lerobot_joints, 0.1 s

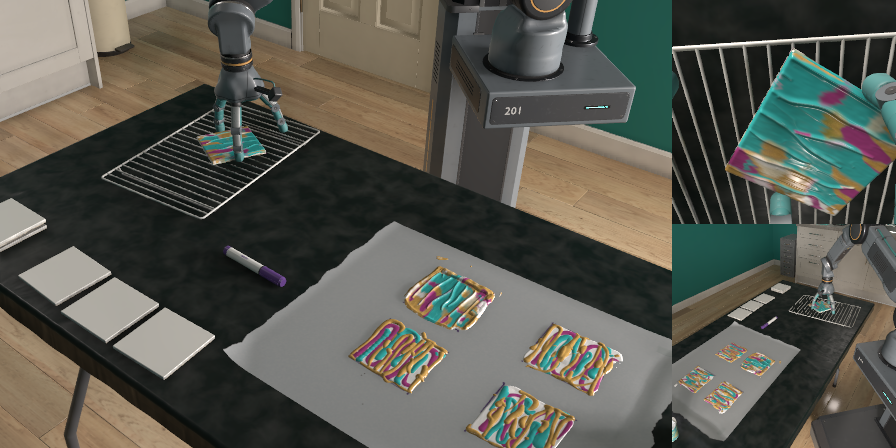R joints 84 57 80 -14 52 -25, 122 -578 76, -1 4 -100, 30 -95 -4, 128, tips 0 -82 147, 60 31 151, -59 31 151. Torso joints 526. Camera 1498 -569 839, -81 10 -58, 12 99 2
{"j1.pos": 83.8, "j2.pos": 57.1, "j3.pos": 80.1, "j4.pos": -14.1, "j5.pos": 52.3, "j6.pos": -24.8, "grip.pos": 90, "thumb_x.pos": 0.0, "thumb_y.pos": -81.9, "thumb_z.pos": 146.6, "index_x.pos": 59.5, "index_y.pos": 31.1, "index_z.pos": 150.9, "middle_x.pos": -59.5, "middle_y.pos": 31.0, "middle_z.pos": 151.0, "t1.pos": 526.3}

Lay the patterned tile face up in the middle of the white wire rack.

{"j1.pos": 87.6, "j2.pos": 61.4, "j3.pos": 72.7, "j4.pos": -15.5, "j5.pos": 55.6, "j6.pos": -29.3, "grip.pos": 80, "thumb_x.pos": 0.0, "thumb_y.pos": -81.8, "thumb_z.pos": 146.7, "index_x.pos": 44.9, "index_y.pos": 28.6, "index_z.pos": 152.9, "middle_x.pos": -44.9, "middle_y.pos": 28.5, "middle_z.pos": 152.9, "t1.pos": 526.4}
